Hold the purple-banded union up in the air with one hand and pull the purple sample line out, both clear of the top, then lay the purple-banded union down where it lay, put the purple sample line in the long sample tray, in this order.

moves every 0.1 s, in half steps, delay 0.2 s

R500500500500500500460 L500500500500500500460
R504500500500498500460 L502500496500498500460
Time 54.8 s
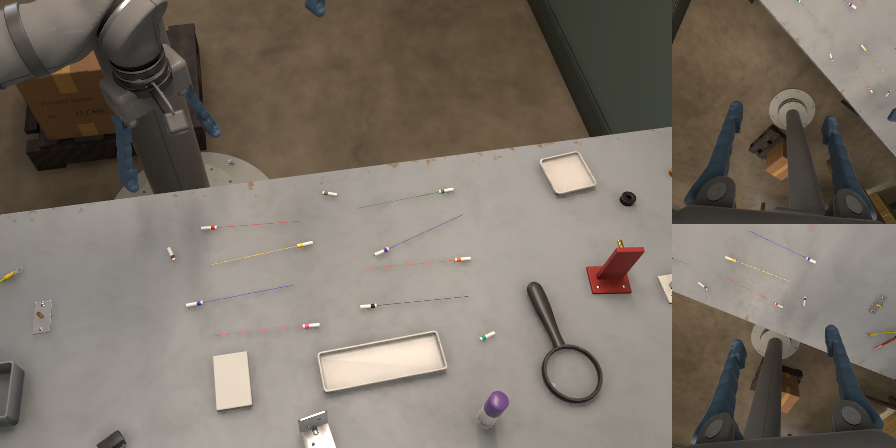C558 R444688395500600500426500433124e364629372 L507664453500600500426500433124e541612529

R510500497498496500460 L505500492500496502460
R532500492496484500500 L516500475500486508500
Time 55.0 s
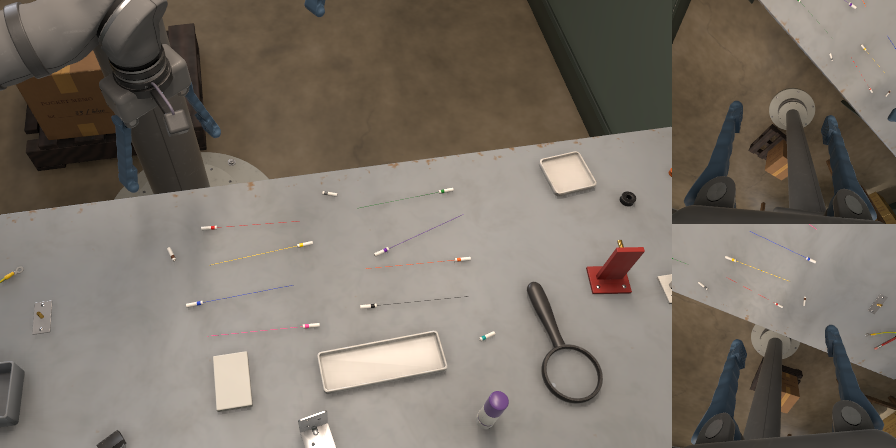C558 R444688395500600500426500432117e364629372 L507664453500600500426500432124e541612529

R561500484494470498460 L531500452499472516500
R595500478490454499460 L549504425498458524460
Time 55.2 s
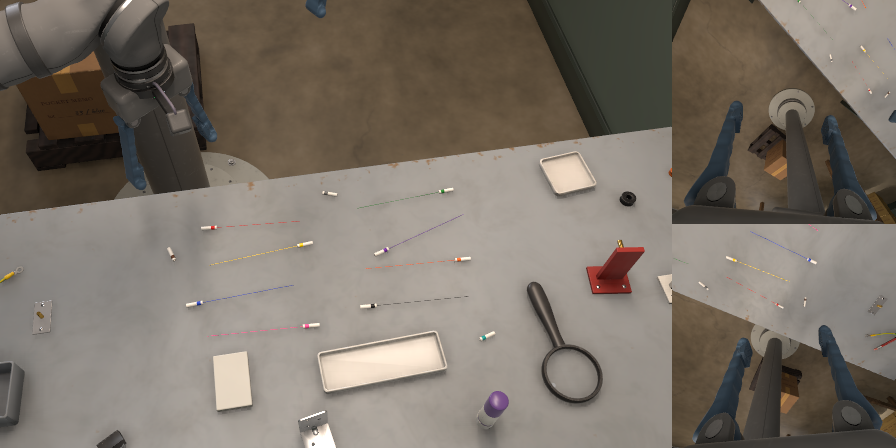C558 R447688394500600499429499429084e366629372 L508664451498600500429498430092e541612528

R620500470488442497460 L564510404496446530460
R634500468486434495460 L571524391492440533460
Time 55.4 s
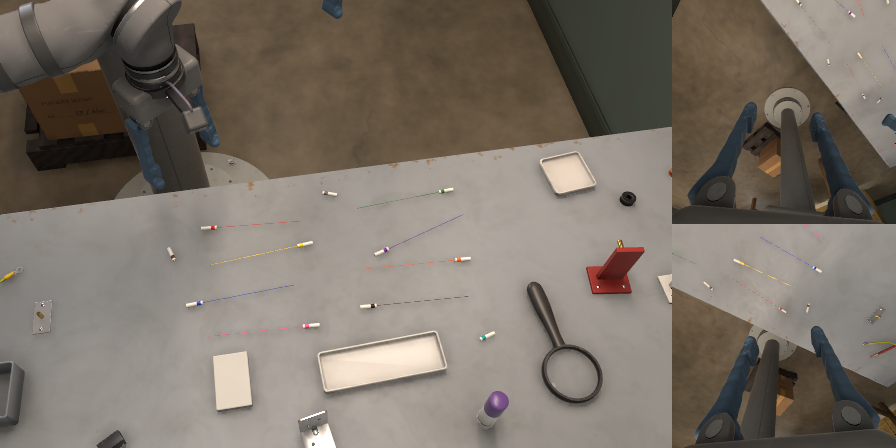C558 R452688393501600498436498424084e371630373 L511664447493600499435495424068e541613526

R640500467484432493460e612542533 L575540387488438535476
R638502467484432493470e607548539 L575560387486440533500
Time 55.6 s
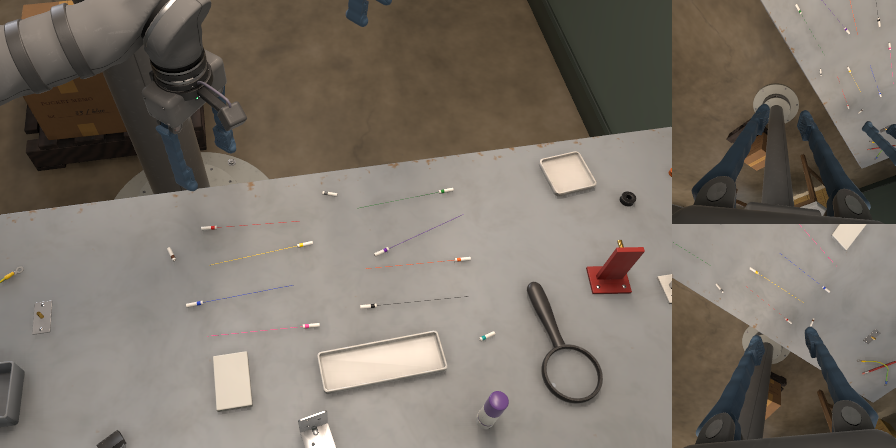C558 R462688391502600495450496414044e380632375 L517665439485599496448489415028e541616522

R634502470485434491500 L573576391484442529500
R630508470487436491500 L571586393482444527500
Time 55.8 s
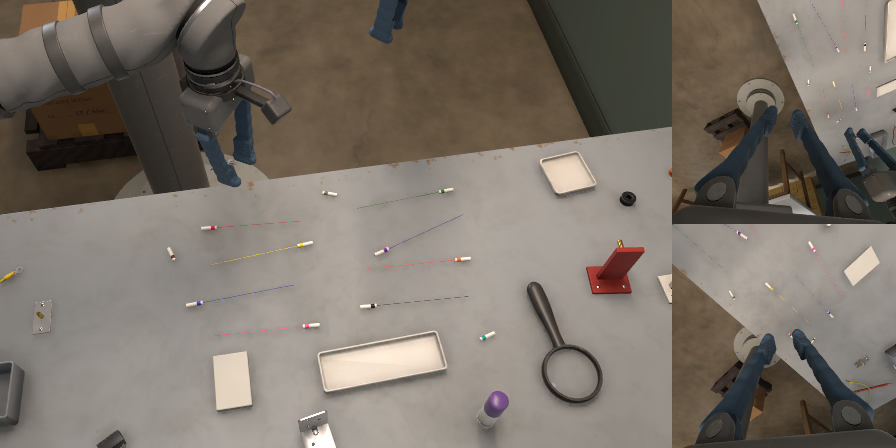C558 R473688389505600491466493406014e389635378 L522668430476597490464482408022e540621519

R626518470487436489500 L570590395479446523500
R625534472487438489500 L570594397475446522500
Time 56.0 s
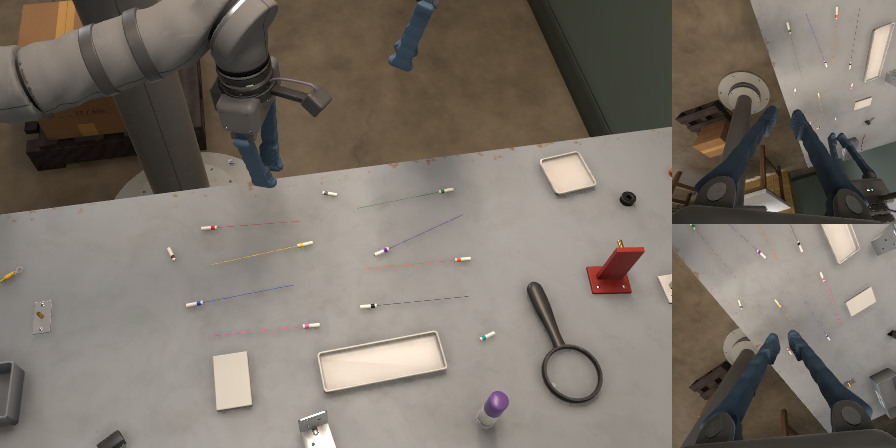C558 R483688386508599490483491402014e396638381 L528675422471594482480476405022e540627516

R625550472489438487500 L570594397475448520500
R623566472489438487500 L570596399473450518500
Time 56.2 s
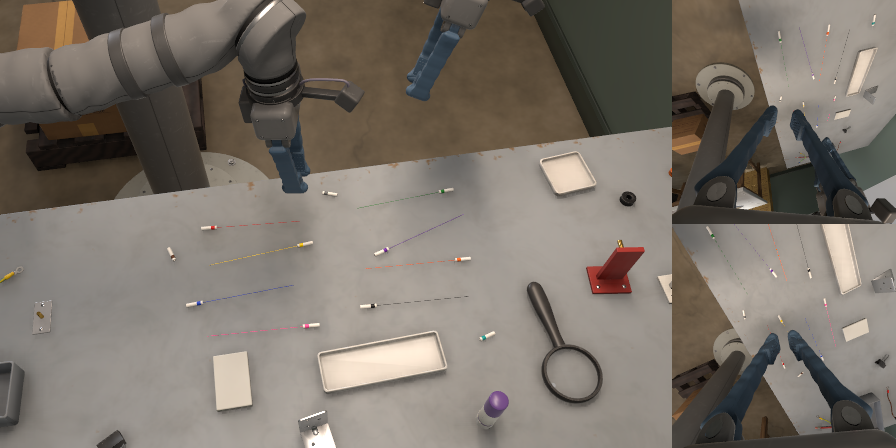C558 R493690384513599489500489401014e403642385 L534682414468591473495470405022e539633513

R621582472491440485500 L568598402473452516500
R605596475491448487500 L561604412475456512500
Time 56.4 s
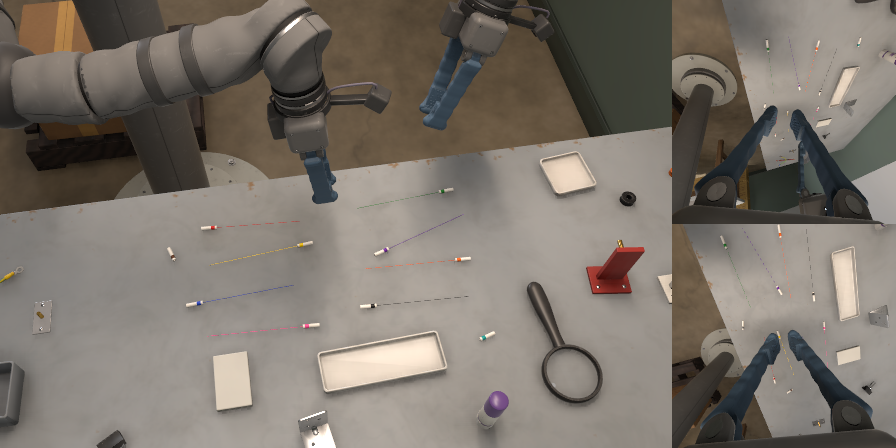C558 R503695382517598490516487402014e409646390 L539689406468587463510464407022e538640510

R585606481493458488500 L548608431478464507500
R557610486493470490500 L533612452486476503500
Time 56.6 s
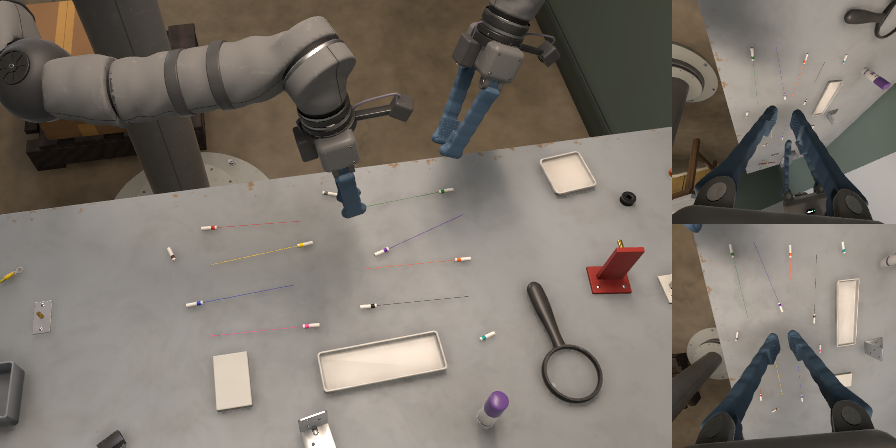C558 R512702381522597492530485406014e415649396 L544697399469583454522459412022e536646508

R533612490 L518612473490486501500
R516602495 L509602485
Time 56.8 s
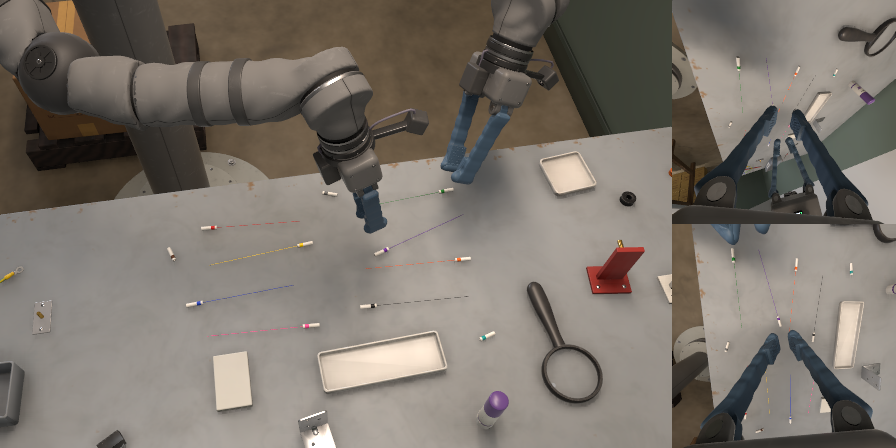C558 R517710380524597493539484409014e420652401 L547705395472581448530456415022e533652506

R506588496 L504588496
R502564498 L502566500
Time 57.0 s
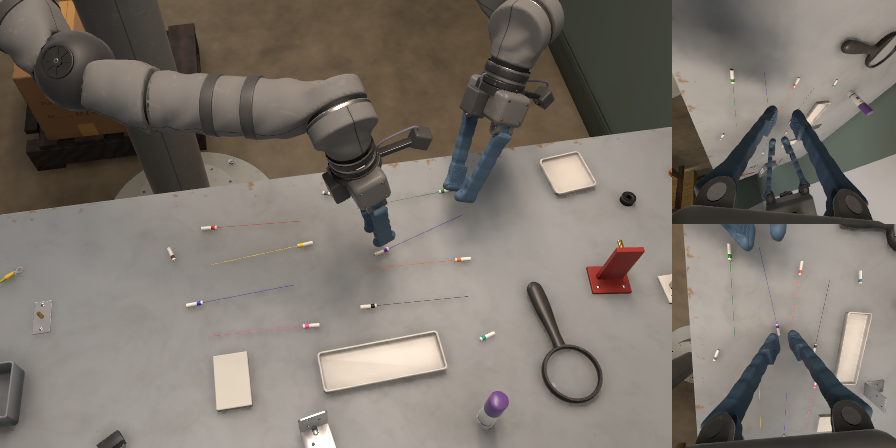C558 R519719379526596493542483411014e421655404 L548714393472579446532455417022e531656504

R500542498 L500542500
R500522498 L500522498
